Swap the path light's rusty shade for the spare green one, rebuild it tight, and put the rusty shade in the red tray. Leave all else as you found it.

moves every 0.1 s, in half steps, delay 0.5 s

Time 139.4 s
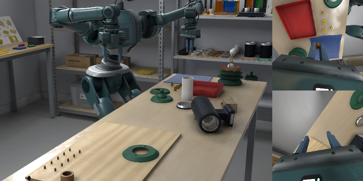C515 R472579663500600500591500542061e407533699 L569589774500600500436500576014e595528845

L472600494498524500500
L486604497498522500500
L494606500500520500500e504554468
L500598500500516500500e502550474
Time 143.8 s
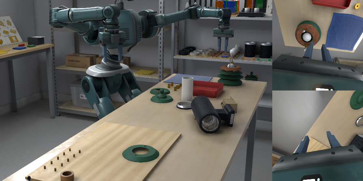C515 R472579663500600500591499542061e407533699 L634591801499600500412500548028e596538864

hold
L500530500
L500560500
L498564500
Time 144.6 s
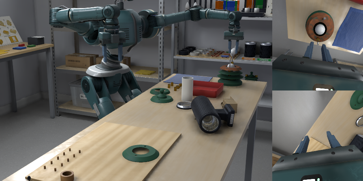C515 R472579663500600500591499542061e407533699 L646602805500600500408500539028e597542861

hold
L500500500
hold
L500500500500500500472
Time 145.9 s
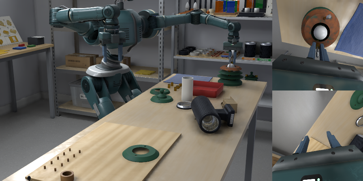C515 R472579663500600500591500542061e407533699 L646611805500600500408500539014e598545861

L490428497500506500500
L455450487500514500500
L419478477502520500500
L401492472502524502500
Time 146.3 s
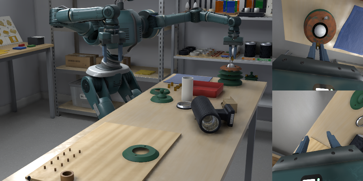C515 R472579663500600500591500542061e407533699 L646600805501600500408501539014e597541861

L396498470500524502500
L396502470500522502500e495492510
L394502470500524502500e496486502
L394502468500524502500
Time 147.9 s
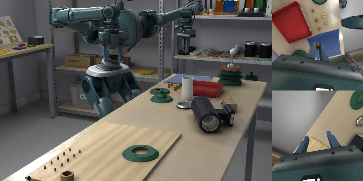C515 R472579663500600500591500542061e407533699 L564589780501600500452501588014e595527849

L441582483500532500500
L463596488500530500500
L480604493498526502500
L492608498498524502500e498556462
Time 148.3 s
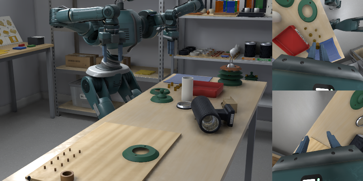C515 R472579663500600500591500542061e407533699 L545593774500600500470500595014e592524830

L498604500500522500500
L500590498500516500500
L500574498498510500500
L500548500498504500500
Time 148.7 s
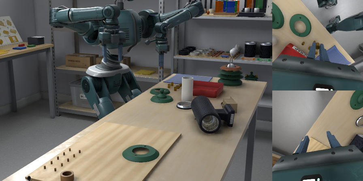C515 R472579663500600500591500542061e407533699 L535617771500600500494500600014e590534814

L500526502
L502510500
hold
hold
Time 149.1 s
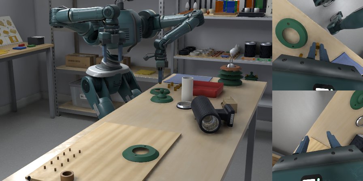C515 R472579663500600500591500542061e407533699 L535635771500600500505500600014e589545808

R529504510498538500500 L502504500500500500514
R557506519494576498500
R567504524492590498500 L502498500
R563504524492590500500 L500490500
R565506524494592500500 L500470500500500498500
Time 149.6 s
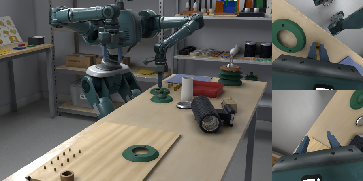C515 R472579663500600500591499542061e407533699 L535637771500600500505500600014e589547808

R563506522494590502500 L502448500500504496500
R563506524494590502500 L502422500498522494500e495440512
R563506524494590504500 L502402500498542492500e493426518
R563506526496592504500 L504392498498554492500e493428526
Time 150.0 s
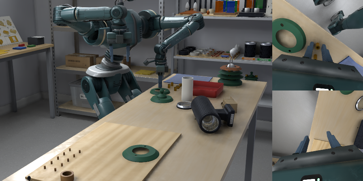C515 R486580668499600495598500481061e416528697 L535637771500600500506500600028e590547808

R561506526496592504500 L508394496498560492500e496438534
R561506526498590506500 L521398489496568492500e501450546
R563506528500590506500 L535402482494574492500e507464556
R565506528500592506500 L556416471492580494500e516486565
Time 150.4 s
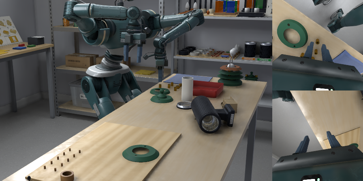C515 R498581672493600493570500429061e432522696 L535624771504600499517501599028e589535811

R563506528500590506500 L572436460492580494500e521506559
R566506530502590504500 L587458453490576493500e523522553
R566506528504590504500e561522512 L591478453490570495500e522532543
R566506530504590504500e556530507 L595488451490566497500e518536533
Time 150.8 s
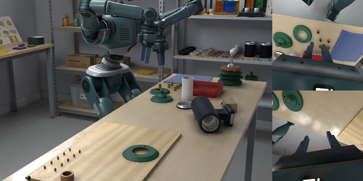C515 R512582678485599499508500400061e450519698 L539600769508599493561500579028e589524821

R568506530506590504500 L597496450492562498500e515536521
R568506528506590502500 L597500452492560500500e512536509
R571506526506592500500 L595500451490560499500e510536499
R571506526506590500500 L593498453490560499500e507532486
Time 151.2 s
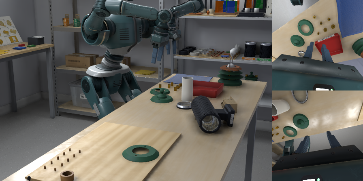C515 R526583684484598511443500418061e466522701 L555588761506598482595500533028e594528833

R571506526506590498500 L595498453490560501500e502526470
R571506524506590496500 L593500453492558502500e495522454
R569504522506588496500e510506505 L591498453492558502500e490522435
R559504519506574496500 L576498460494550502500e482516431
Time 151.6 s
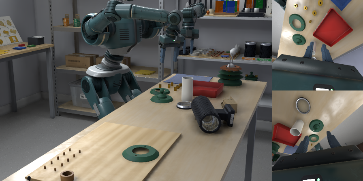C515 R543585692495597526402500482061e476526704 L580587749494597476598501481028e597536835

R545504513504558496500 L558500469496538502500
R539502510502552496500 L552500473496534500500
R531500510502540496500 L539500480496526500500
L517502491498512500500
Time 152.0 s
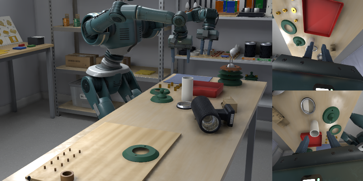C515 R559586697515595527413500549061e480527706 L601586739481595476580501440028e596541825

R502500500
R498500498500500500500
R500500500
R500500500 B501500503
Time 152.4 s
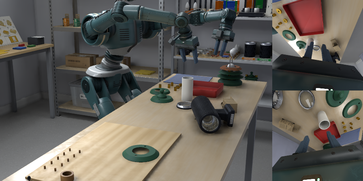C515 R568587700527594521438500578061e482526708 L612587734473594479562501422028e590544810

B502501513
L502500500 B505503527
B508505540
B510506551
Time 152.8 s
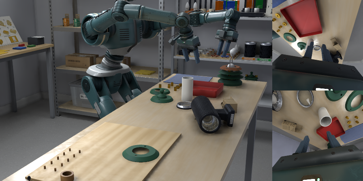C515 R569587700527594521439500579061e482526708 L613587734473594479561500421028e590544809

B511507560
B512508566
B513508571
B513508571
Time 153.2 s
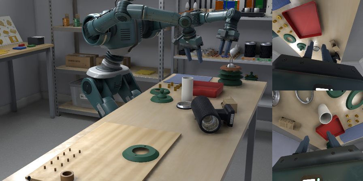C515 R577587705526594522434500576061e492526709 L619586742474594478566500425028e592544817

B513508569
B512508565
B510507557
B508505547
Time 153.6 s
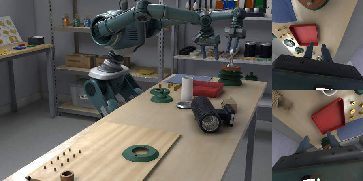C515 R602587726521594527421500561061e520526714 L636587770479594473579500439028e595544840

B507504535
B504502522
hold
hold
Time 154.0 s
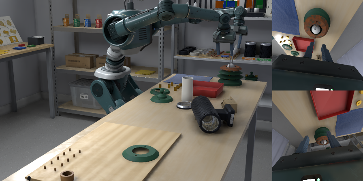C515 R624587754515594531410500544061e545526724 L649587804485594469590500456028e594544863

hold
hold
hold
hold
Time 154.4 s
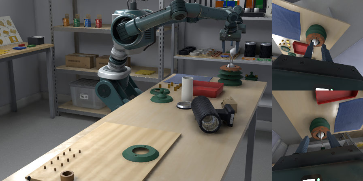C515 R632587768512594532406500535061e554526729 L652587820488594468594500465028e592544872

hold
R503536510 L496538494500500500532
R505572518 L495576490
R507586522500498502500 L495592488502498500500
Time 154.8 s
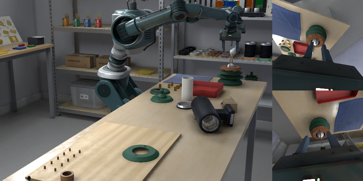C515 R632587767512594532406500535061e554526729 L651587820488594468594500465028e592544871

R507574520 L493580488
R503544514 L494548494
R500514504 L498516500
R500500500
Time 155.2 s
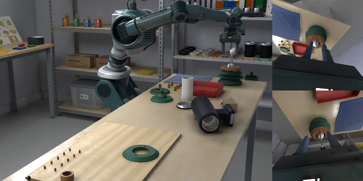C515 R633597770512594532406500535061e555530730 L651598818488594468594500465045e592548873

hold
R500504502 L500504496
R505524512 L495524486
R509544523 L490546473e503516486
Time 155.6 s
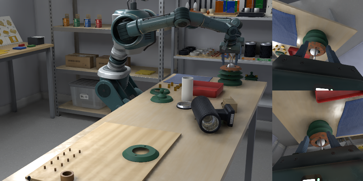C515 R633605772511594532406499534061e558535732 L650606817488594469594500466060e593554874

R509552523 L491552475e501518488
R507548516 L495546484e503520486
R503536510 L497536490
R504520506 L498522494
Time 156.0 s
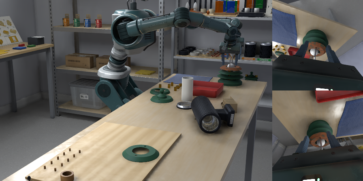C515 R634609774511594532406499534061e559537733 L649610815488594469594500466060e593555873

R504510508 L496510492
R503502510 L495504488
R503500512 L495500488
R505500512 L495500488
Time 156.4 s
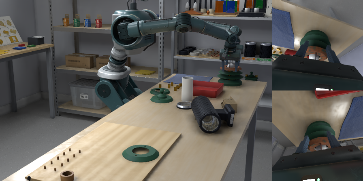C515 R635617777511594532406499535061e561544737 L648619811488594469594500466060e593559870

hold
R503498510
hold
hold
